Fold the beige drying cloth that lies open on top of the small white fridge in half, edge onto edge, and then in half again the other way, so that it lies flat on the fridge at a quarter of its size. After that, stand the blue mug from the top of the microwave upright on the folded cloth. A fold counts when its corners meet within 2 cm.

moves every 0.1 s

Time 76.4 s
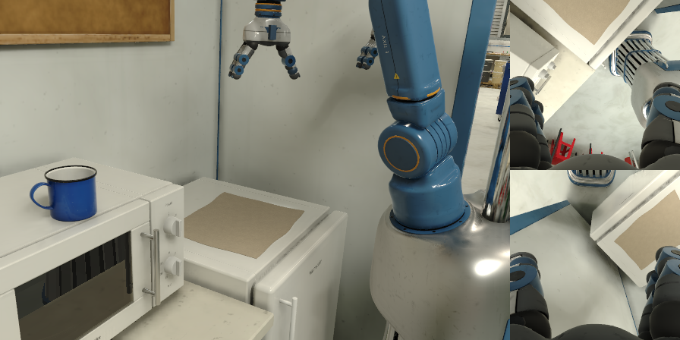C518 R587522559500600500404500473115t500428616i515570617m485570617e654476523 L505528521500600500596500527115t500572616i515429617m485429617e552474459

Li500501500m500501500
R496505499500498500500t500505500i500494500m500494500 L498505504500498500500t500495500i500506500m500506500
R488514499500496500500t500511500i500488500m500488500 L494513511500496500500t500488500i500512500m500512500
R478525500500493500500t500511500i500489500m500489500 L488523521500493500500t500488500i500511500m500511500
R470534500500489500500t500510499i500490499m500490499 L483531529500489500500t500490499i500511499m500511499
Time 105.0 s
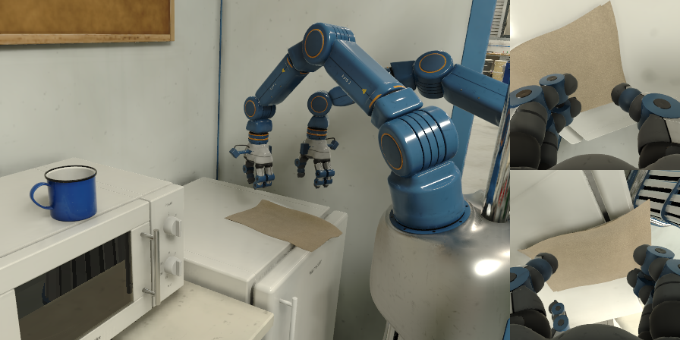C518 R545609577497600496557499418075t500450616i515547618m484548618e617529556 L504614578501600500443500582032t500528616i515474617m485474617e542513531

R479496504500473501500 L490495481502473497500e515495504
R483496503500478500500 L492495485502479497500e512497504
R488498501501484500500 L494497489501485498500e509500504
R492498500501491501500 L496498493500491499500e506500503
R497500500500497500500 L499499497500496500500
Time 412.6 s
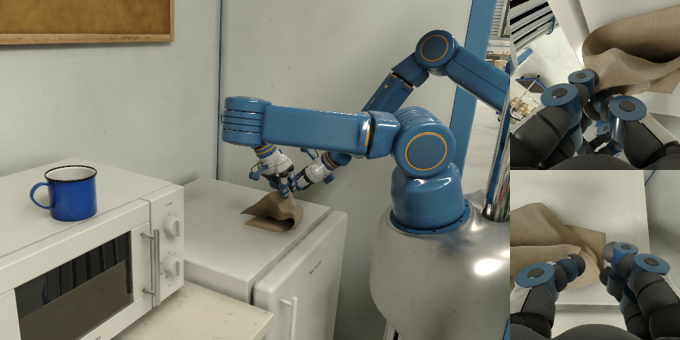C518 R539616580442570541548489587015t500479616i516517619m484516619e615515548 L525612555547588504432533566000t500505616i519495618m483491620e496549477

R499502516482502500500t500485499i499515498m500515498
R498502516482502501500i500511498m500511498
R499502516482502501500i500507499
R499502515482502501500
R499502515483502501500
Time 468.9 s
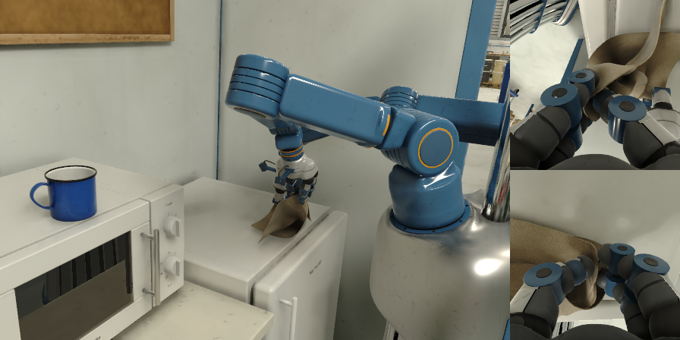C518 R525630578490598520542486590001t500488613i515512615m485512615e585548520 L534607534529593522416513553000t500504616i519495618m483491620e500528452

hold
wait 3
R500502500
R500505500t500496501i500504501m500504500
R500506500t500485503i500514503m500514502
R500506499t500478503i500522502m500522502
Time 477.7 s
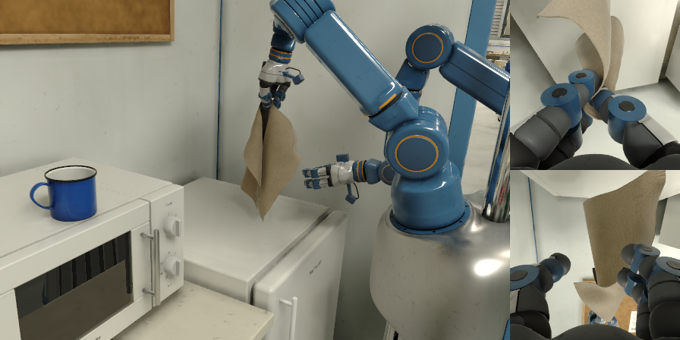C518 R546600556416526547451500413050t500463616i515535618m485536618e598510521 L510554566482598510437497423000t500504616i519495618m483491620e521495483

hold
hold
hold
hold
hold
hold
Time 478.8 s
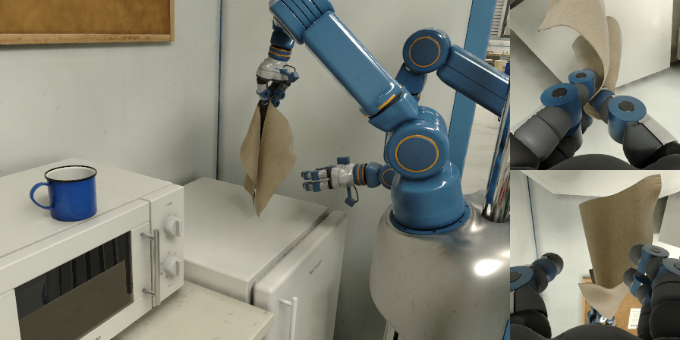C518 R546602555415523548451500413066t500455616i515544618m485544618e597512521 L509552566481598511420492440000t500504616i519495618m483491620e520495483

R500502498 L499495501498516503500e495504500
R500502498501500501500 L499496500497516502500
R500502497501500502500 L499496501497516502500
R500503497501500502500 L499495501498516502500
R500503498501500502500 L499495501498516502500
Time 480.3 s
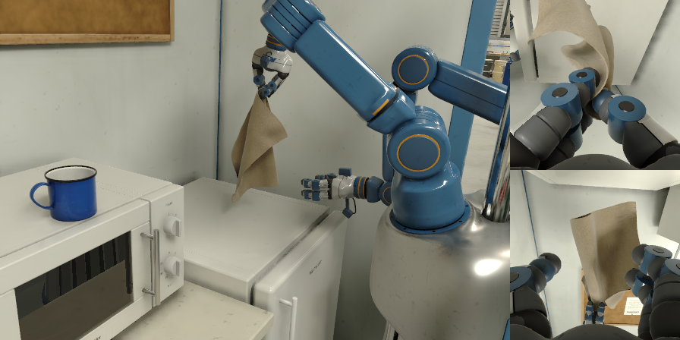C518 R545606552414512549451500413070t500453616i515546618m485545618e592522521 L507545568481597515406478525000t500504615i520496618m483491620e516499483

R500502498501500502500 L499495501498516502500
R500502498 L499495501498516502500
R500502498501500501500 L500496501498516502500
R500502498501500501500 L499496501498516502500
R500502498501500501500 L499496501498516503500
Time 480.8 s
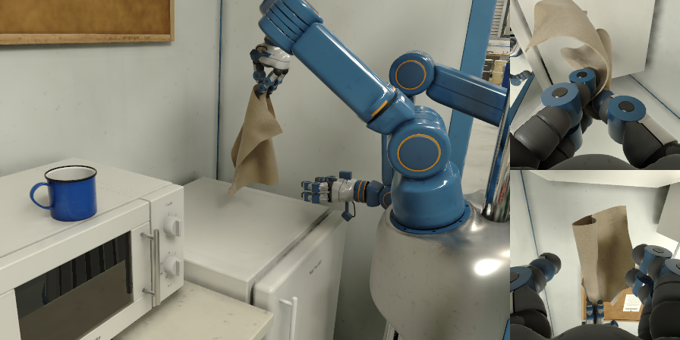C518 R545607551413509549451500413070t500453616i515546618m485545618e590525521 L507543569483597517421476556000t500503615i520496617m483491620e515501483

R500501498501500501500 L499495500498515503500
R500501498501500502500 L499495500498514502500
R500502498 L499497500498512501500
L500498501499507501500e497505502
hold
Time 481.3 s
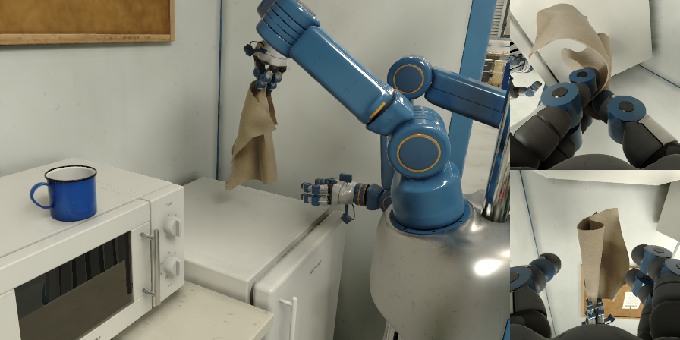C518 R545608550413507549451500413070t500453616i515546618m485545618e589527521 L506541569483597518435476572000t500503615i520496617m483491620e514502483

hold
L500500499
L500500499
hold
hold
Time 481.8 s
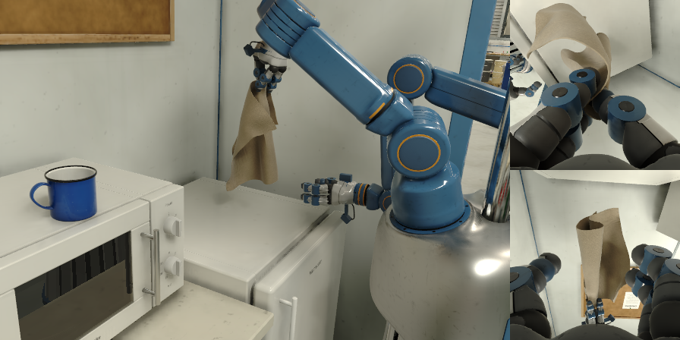C518 R545608550413507549451500413070t500453616i515546618m485545618e589527521 L506541569483597518434476572000t500503615i520496617m483491620e514503483

hold
hold
hold
hold
hold
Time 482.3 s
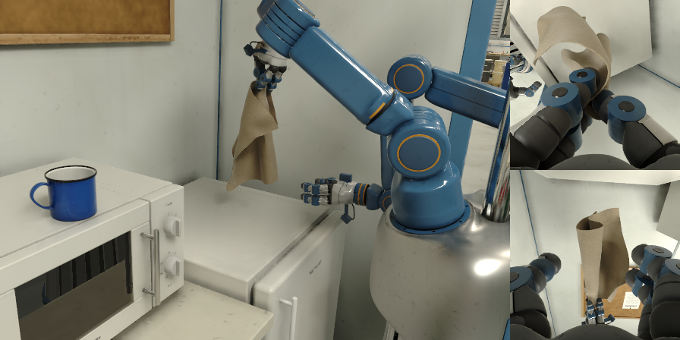C518 R545608550413507549451500413070t500453616i515546618m485545618e589527521 L506541569483597518434476572000t500503615i520496617m483491620e514502483

hold
hold
hold
hold
hold
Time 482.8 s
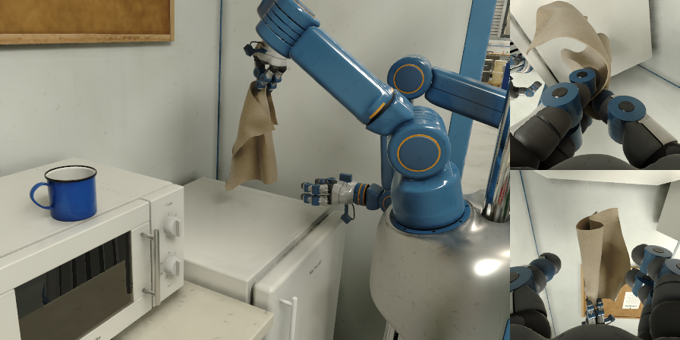C518 R545608550413507549451500413070t500453616i515546618m485545618e589527521 L506541569483597518434476572000t500503615i520496617m483491620e514502483

hold
hold
hold
hold
hold
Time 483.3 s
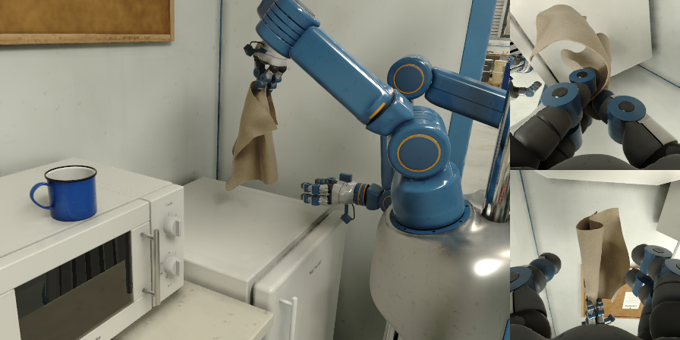C518 R545608550413507549451500413070t500453616i515546618m485545618e589527521 L506541569483597518434476572000t500503615i520496617m483491620e514503483

hold
hold
hold
hold
R500500500499500501500t500496500i500503500m500503500 L500500500500501500500
R501499500497501502500t500491500i500509500m500509500 L500500501499503500500
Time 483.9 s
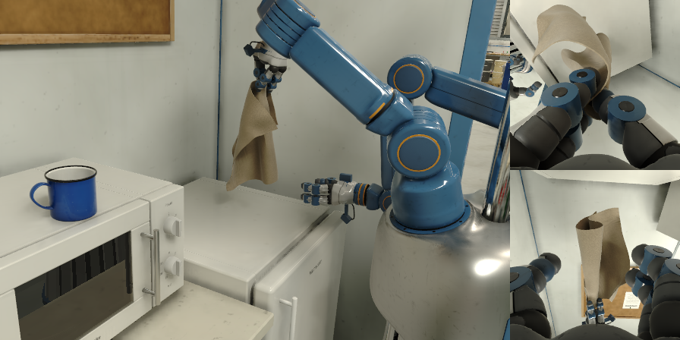C518 R545608550413507549451500413070t500453616i515546618m485545618e590527521 L506541569483597518435476572000t500503615i520496617m483491620e514503483

R501499500496501502500t500490500i500510500m500510500 L500500502499504500500
R501500501495501502500 L500500502499505500500
R501500501493501503500 L500500502498506500500
R502500500491501504500 L500500503498507500500
R502500501489502506500 L500501504497509500500
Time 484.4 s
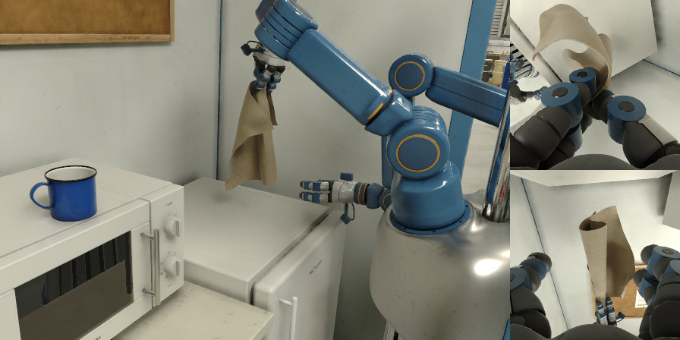C518 R546608550414508550449488414089t500444616i515555618m485555618e591526524 L506541570485598516441478578000t500503615i521496617m483491620e513504486

R502500502487503506500 L500501505497512500500
R503500501485503507500 L499501506496513499500
R503500501484503508500 L499502506496514499500
R503500501483503509500 L500502507496516500500
R503500502482503509500 L499502507495517500500
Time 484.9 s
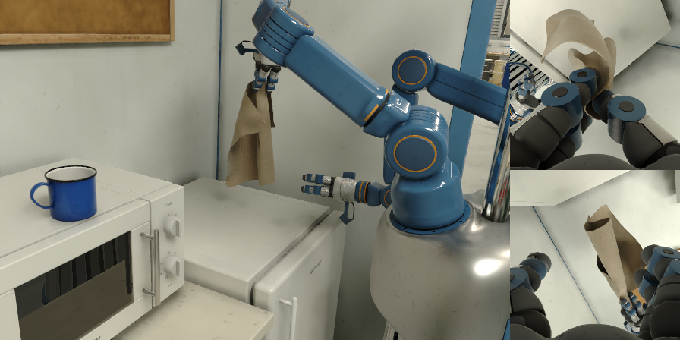C518 R547608551415512552449456426090t500443616i515556618m485555618e596525532 L506543574490599512465485592000t500503615i521497617m483491620e513508492

R503500502481503509500 L499502507495517500500
R503501502481503509500 L500502507496517500500
R503501502481504509500 L499502507495517500500
R503500501481504510500 L499503507495517500500
R503501501481503510500 L499503508495517499500
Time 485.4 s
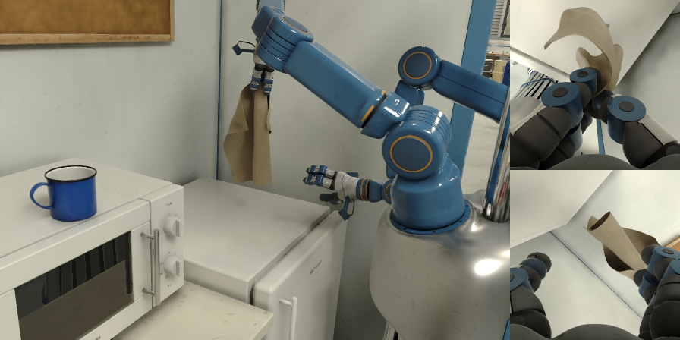C518 R548609552417517552453427449090t500443616i515556618m485555618e603524541 L505544578494600506493494600000t500503615i521497617m483491620e514512501

R502501501481503509500 L499503508495517499500
R502501501481503509500 L500503507496517500500e508501515
R502501501481503510500 L500503507496517500500e509501515
R501501500481503510500 L499502507495517500500e511502517
R501502500481504509500 L499503507495517500500e512501517
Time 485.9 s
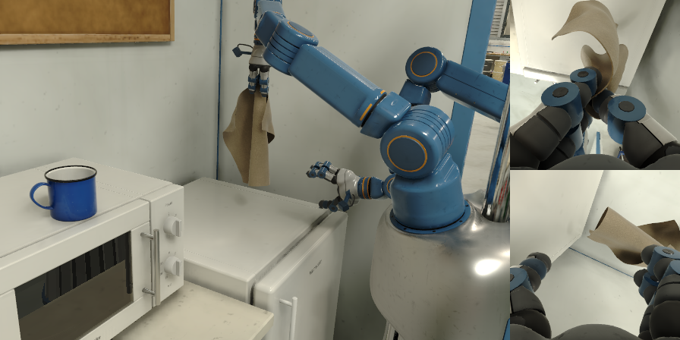C518 R550610553416523550467406487090t500443616i515556618m485555618e611526550 L504546582496600497529504596000t500503615i521497617m483490620e519514511

R501502500481504509500 L499503507495517500500e512503517
R501502500481503509500 L499503507496517500500e511506518
R501501500481504510500 L500503507497517501500e509505514
R500502499481506510500 L500504508498517503500
R500503499482507510500 L499504507498517504500
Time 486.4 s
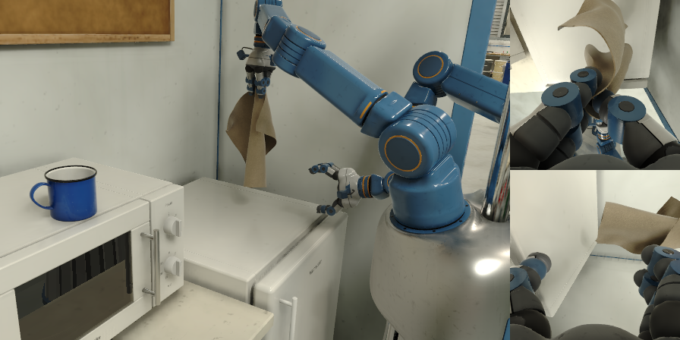C518 R550611553417527548484405525090t500443616i515556618m485555618e619529558 L504548587493599492558511581000t500503615i521498617m483490620e524516519

R500503499482507509500 L499504507498517504500
R500503500482506509500 L499504507499517503500
R500504500483506510500 L500504507499517503500
R500505500482507510500 L500504507499517504500
R500505500482507510500 L499504507499516504500
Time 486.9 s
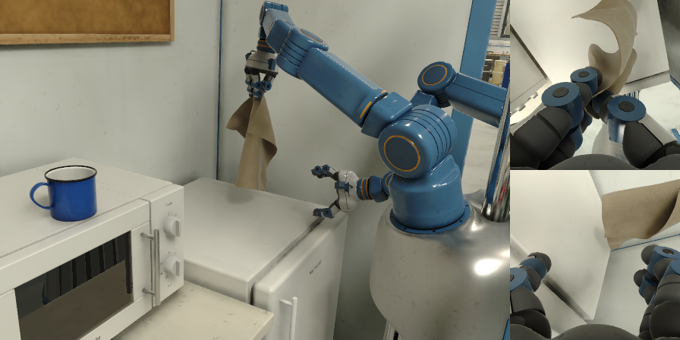C518 R550613553418530549505419558090t500443616i515556618m485555618e626537564 L503551591483598493579518558000t500503615i521498616m484490620e526518521

R501505500482507510500 L499505507499516503500
R501506499482507509500 L499505507498517504500
R500506500482506509500 L500505507498517504500
R500506500482506510500 L500505507499517503500
R500506500483507510500 L499505507499517503500
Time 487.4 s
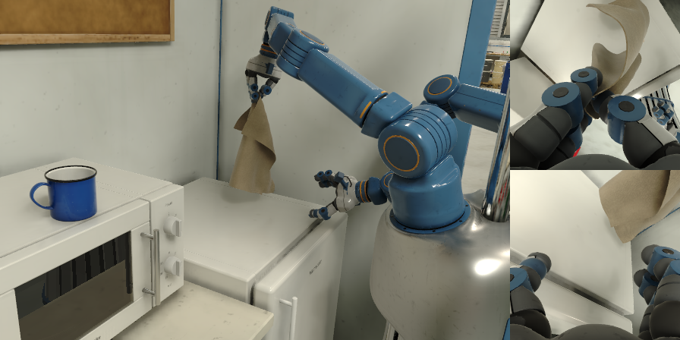C518 R550617553419533548526446580090t500443616i515556618m485555618e633546568 L502554595475597496592525530000t500503615i521498616m484490620e526519522

R500507499483507509500 L499505507499516503500
R500507499483506509500 L499505506499515503500
R500506499484506509500 L500505506499515503500
R501506500486505508500 L500504505499513503500
R501505500488504507500 L500504504499511503500
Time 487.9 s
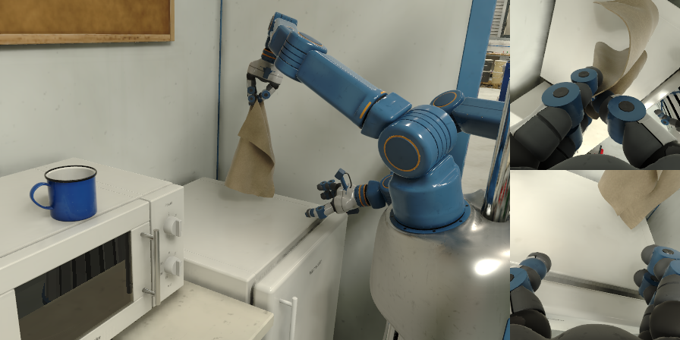C518 R550620553419536547542479588090t500443616i515556618m485555618e640556571 L502557599469595501595531502000t500504615i521498616m484490620e525519522

R500504500489504505500 L499503504499510502500
R500504499491503504500 L500503504499509502500
R500503499493503504500 L500502502500507501500
R500502500495502503500 L500501501500505501500
R500501500496502502500 L500500501500504501500
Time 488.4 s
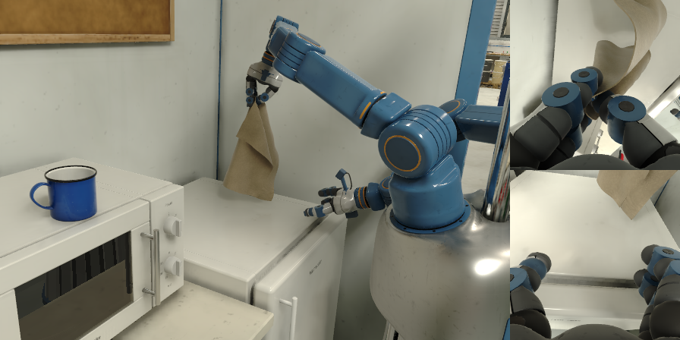C518 R550622553419537546548497588090t500443616i515556618m485555618e643561571 L501558600467594505593534487000t500504615i521498616m484490620e524520521

R500501500497501502500 L500501501
L500500500500501500500
hold
R500500499500500500500
hold
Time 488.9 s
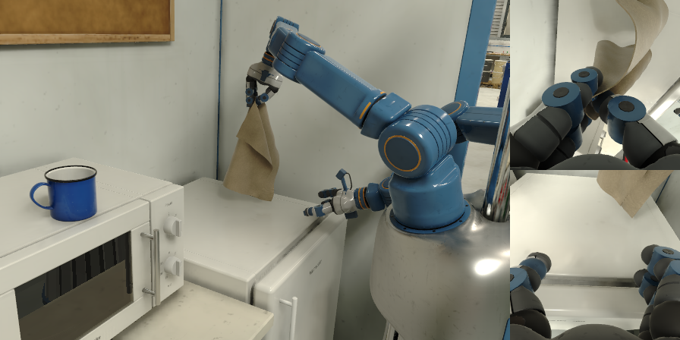C518 R550623553419537546549500587090t500443616i515556618m485555618e644563571 L502559601467594506593534485000t500504615i521498616m484490620e524520521

L500500500
hold
hold
hold
hold
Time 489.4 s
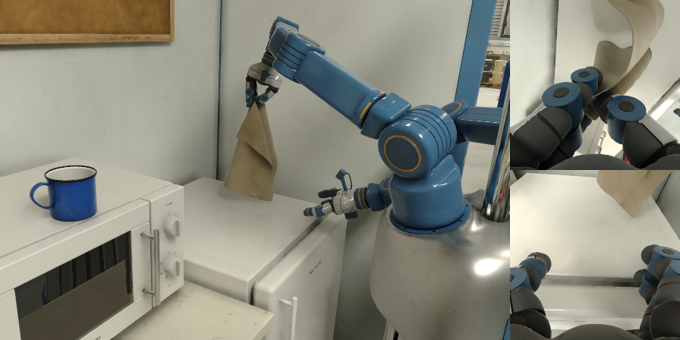C518 R550623553419537546549500587090t500443616i515556618m485555618e644563571 L501559601467594506593534485000t500504615i521498616m484490620e524520522

hold
hold
hold
hold
hold
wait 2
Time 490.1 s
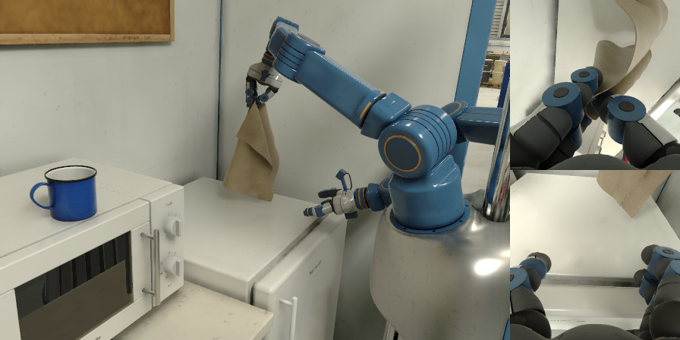C518 R550623553419537546549500587090t500443616i515556618m485555618e644563571 L501559601467594506593534485000t500504615i521498616m484490620e524520521

L500501499500501501500
L499503498
L498506496500500502500
L498510495501501503500
L497514493501501504500
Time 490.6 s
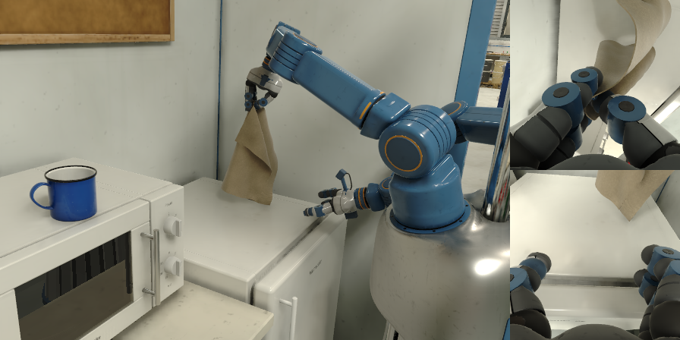C518 R550623553419537546549500587090t500443616i515556618m485555618e644563571 L501562599463593507591538484000t500504615i521498616m484490620e522520519

L497516491501501504500
L498518489501502505500
L499519487501502506500
L501518486501502506500
L502517486502502506500e489501486
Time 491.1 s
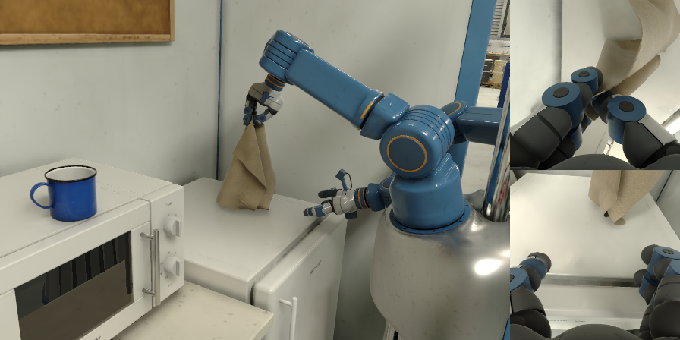C518 R550623553419537546549500587090t500443616i515556618m485555618e644563571 L500572594454589509587546482000t500504616i521498616m484490620e516519512

L503517486502502506500
L505516485501502505500
L507515483501501506500
L508515481502501506500
L509514480502501506500
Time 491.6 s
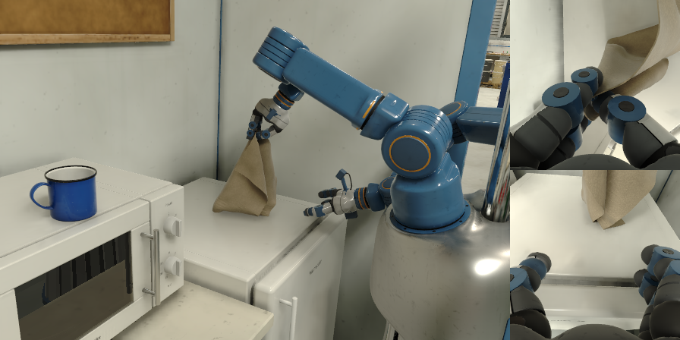C518 R550623553419537546549500587090t500443616i515556618m485555618e644563571 L504582584444582514579558481000t500504616i521499616m484490620e513518505

L510513480501501505500
L511511481501501505500
L511510482502501506500
L512509483502502505500
L512508484501502504500e498500497
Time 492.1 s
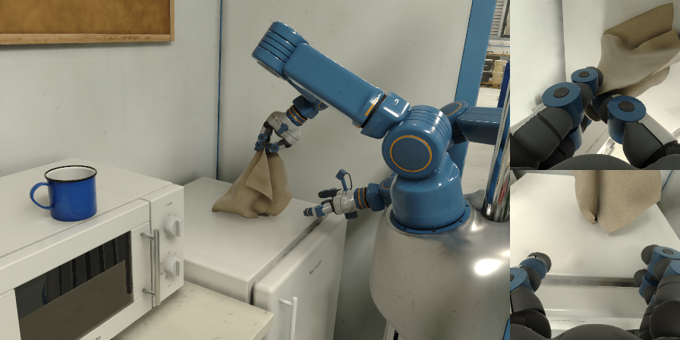C518 R550623553419537546549500587090t500443616i515556618m485555618e644563571 L511588574436575518573566481000t500504616i521499616m484490620e512516502

L513507484501501504500e499502500
L514506485501501504500e501501502
L515505487501502504500
L514504489501502504500
L511503490500501503500
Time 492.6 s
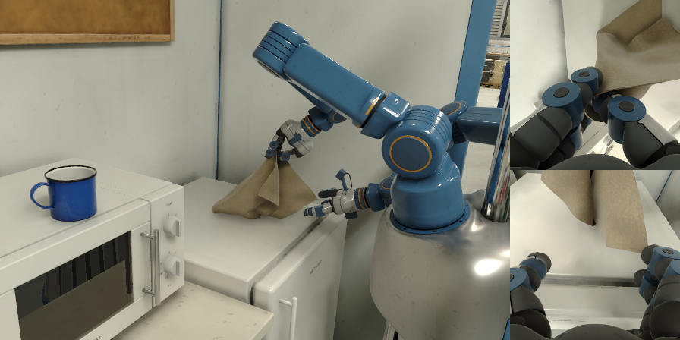C518 R550623553419537546549500587090t500443616i515556618m485555618e644563571 L518591568432570521567571480000t500504616i521499616m484490620e513516503

L509502492500501502500
L506501495
L504500497500500501500
hold
hold
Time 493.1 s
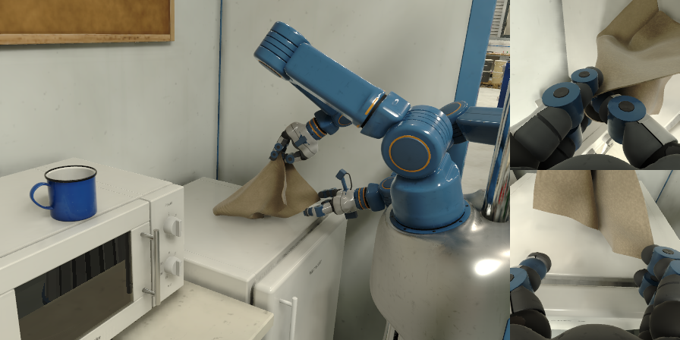C518 R550623553419537546549500587090t500443616i515556618m485555618e644563571 L521591566430568521565573479000t500504616i521499616m484490620e514516504

hold
L501500499
hold
hold
L500499500
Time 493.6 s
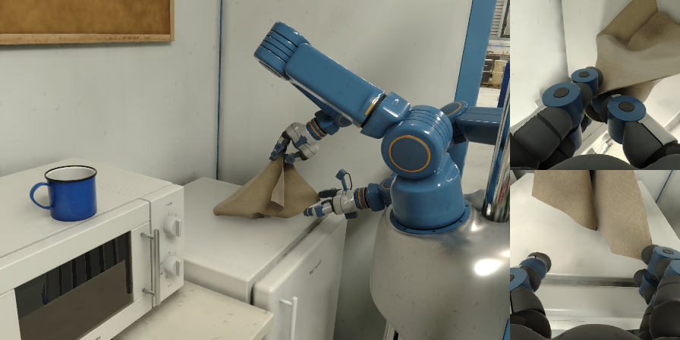C518 R550623553419537546549500587090t500443616i515556618m485555618e644563571 L521591565430568521565573479000t500504616i521499616m484490620e514516504

hold
hold
hold
hold
hold
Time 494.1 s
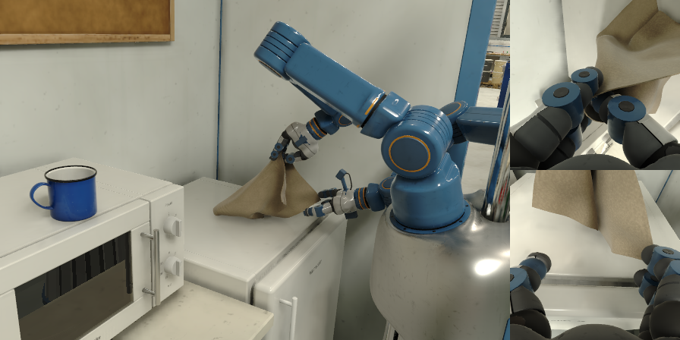C518 R550623553419537546549500587090t500443616i515556618m485555618e644563571 L521591566430568521565573479000t500504616i521499616m484490620e514516504

hold
hold
hold
hold
hold
